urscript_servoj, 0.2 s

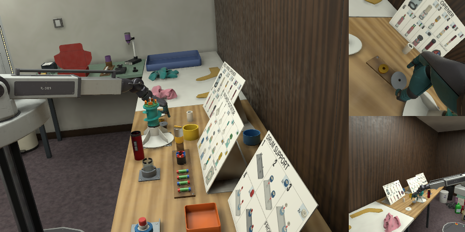R joints -57 75 196 -23 -44 39, 495 620 825, 0 1 -100, 87 50 1, 43, tips 15 5 122, 15 90 122, 7 36 87, -8 31 78, -18 32 70. Torso joints 696. Base. Camera 1253 -1065 1555, -35 86 -37, 94 33 -10
servoj([-0.9943, 1.3164, 0.196, -0.4049, -0.7604, 0.6888])
rq_move(137)
set_thumb([0.015, 0.005, 0.122])
set_index([0.015, 0.090, 0.122])
set_middle([0.007, 0.036, 0.087])
set_ring([-0.008, 0.031, 0.078])
set_little([-0.018, 0.032, 0.070])
set_torso([0.696])
set_base([0.000, 0.000, 0.0000])

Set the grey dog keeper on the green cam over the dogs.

servoj([-0.9948, 1.2969, 0.198, -0.4127, -0.7390, 0.7025])
set_index([0.015, 0.089, 0.122])
set_ring([-0.008, 0.031, 0.077])
set_little([-0.018, 0.032, 0.071])
